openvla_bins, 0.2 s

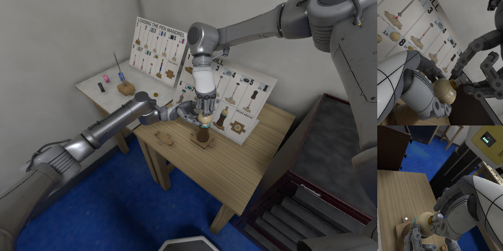R 63 -62 612, -1 65 76, 8 76 -64, 22, tips 15 31 134, 26 70 135, 7 70 135, -11 43 71. L 58 -31 656, 81 46 -36, -58 62 -53, 47, tips 13 -19 134, 26 -82 135, 7 -82 135, -11 -47 60. Base. Camera 624, 0 -65 -76

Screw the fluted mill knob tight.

128 128 128 129 73 63 55 128 128 128 128 128 128 128 128 128 128 128 128 128 128 128 128 128 128 79 128 128 128 128 128 128 128 128 128 128 128 128 128 128 128
